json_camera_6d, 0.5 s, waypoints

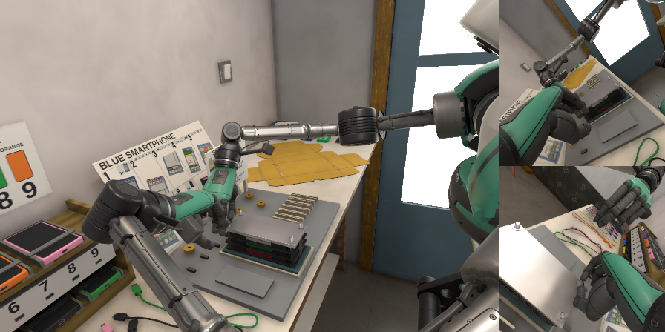R -53 142 716, 7 93 36, -32 36 -88, 3, tips 17 34 106, 18 58 108, 7 45 63, -10 43 56, -22 42 51. L -67 132 555, 25 73 64, -43 67 -60, 17, tips 15 -31 125, 23 -63 125, 6 -63 125, -10 -41 66, -21 -39 59. Base. Camera 494, -9 -92 -38
{"right": {"position": [-0.053, 0.142, 0.716], "rotation": [0.945, 0.056, -0.323, -0.321, 0.358, -0.877], "gripper": 0.003, "thumb": [0.017, 0.034, 0.106], "index": [0.018, 0.058, 0.108], "middle": [0.007, 0.045, 0.063], "ring": [-0.010, 0.043, 0.056], "little": [-0.022, 0.042, 0.051]}, "left": {"position": [-0.067, 0.132, 0.555], "rotation": [0.869, 0.123, -0.480, -0.429, 0.672, -0.604], "gripper": 0.017, "thumb": [0.015, -0.031, 0.125], "index": [0.023, -0.063, 0.125], "middle": [0.006, -0.063, 0.125], "ring": [-0.010, -0.041, 0.066], "little": [-0.021, -0.039, 0.059]}, "base": [0.000, 0.000, 0.000]}

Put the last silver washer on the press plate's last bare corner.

{"right": {"position": [-0.052, 0.148, 0.719], "rotation": [0.945, 0.056, -0.323, -0.321, 0.358, -0.877], "gripper": 0.000, "thumb": [0.018, 0.038, 0.104], "index": [0.019, 0.054, 0.105], "middle": [0.007, 0.045, 0.063], "ring": [-0.010, 0.043, 0.056], "little": [-0.021, 0.041, 0.052]}, "left": {"position": [-0.067, 0.132, 0.555], "rotation": [0.869, 0.123, -0.480, -0.429, 0.672, -0.604], "gripper": 0.017, "thumb": [0.015, -0.031, 0.125], "index": [0.023, -0.063, 0.125], "middle": [0.006, -0.062, 0.125], "ring": [-0.010, -0.040, 0.065], "little": [-0.022, -0.040, 0.059]}, "base": [0.000, 0.000, 0.001]}
